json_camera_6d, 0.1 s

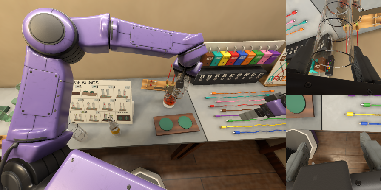R 472 80 472, -7 41 91, 97 -20 16, 94. L 198 -88 522, 28 23 93, -81 -46 36, 64. Base. Head 20 51. Camera 1536, 0 -63 -78
{"right": {"position": [0.472, 0.080, 0.472], "rotation": [-0.250, -0.889, 0.385, 0.966, -0.200, 0.164], "gripper": 0.094}, "left": {"position": [0.198, -0.088, 0.522], "rotation": [-0.513, 0.856, -0.055, -0.810, -0.462, 0.361], "gripper": 0.064}, "base": [0.000, 0.000, 0.000], "head": [0.348, 0.889]}

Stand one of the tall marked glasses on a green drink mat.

{"right": {"position": [0.471, 0.080, 0.472], "rotation": [-0.250, -0.889, 0.384, 0.966, -0.201, 0.164], "gripper": 0.094}, "left": {"position": [0.237, -0.034, 0.530], "rotation": [-0.633, 0.774, 0.018, -0.683, -0.570, 0.457], "gripper": 0.054}, "base": [0.000, 0.000, 0.000], "head": [0.346, 0.889]}
